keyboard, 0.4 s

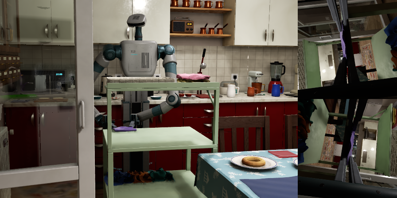R -245 499 2378, 52 7 -85, 1 -100 -7, 8. L -131 498 2400, -12 7 -99, -1 100 7, 5. Base. Camera 1301, 0 12 99, 100 -1 0

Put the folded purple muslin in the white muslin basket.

R> f1 x7 L> x4
